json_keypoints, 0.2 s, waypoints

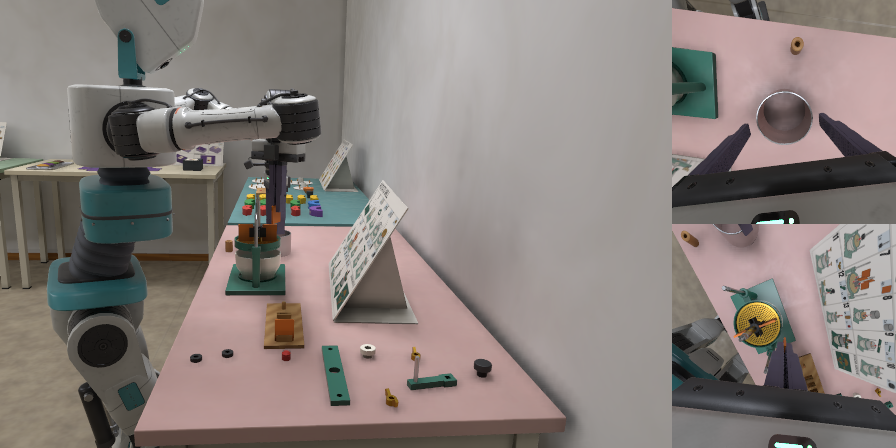R 389 -104 216, -1 -1 -100, 64 -77 0, 3. L 496 201 91, 0 0 -100, 10 99 0, 128. Base. Camera -62 -1310 474, 45 87 -23, 89 -45 4
{"right": {"points": [390.5, -102.5, 336.0, 382.1, -94.8, 216.0, 396.6, -112.4, 216.0]}, "left": {"points": [495.8, 200.7, 211.3, 503.4, 274.2, 91.4, 488.2, 127.4, 91.2]}, "base": [0.0, 0.0, 0.000]}

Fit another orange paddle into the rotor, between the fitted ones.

{"right": {"points": [399.1, -44.6, 344.9, 390.9, -38.7, 224.9, 406.9, -50.7, 224.9]}, "left": {"points": [495.4, 200.9, 211.1, 503.2, 274.3, 91.2, 488.1, 127.5, 91.1]}}
